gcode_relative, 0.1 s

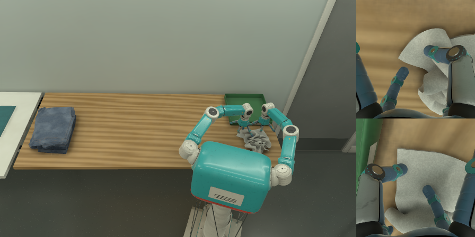R 611 -159 41, 0 -1 -100, -100 3 0, 35, tips 0 -24 123, 94 0 110, 0 24 123, -93 0 111. L 539 -16 45, 0 0 -100, 92 -40 0, 35, tips 0 24 123, 96 0 109, 0 -24 123, -94 0 111. Base. Camera -1030 71 1643, 68 18 -71, 29 -96 4

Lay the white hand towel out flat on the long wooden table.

T1 G91 G1 X-0.1 Y0.1 Z-4.2 A0.0 B0.0 C0.0 S35.2
T2 G91 G1 X-0.2 Y-0.7 Z-5.0 A0.0 B0.0 C0.0 S34.9
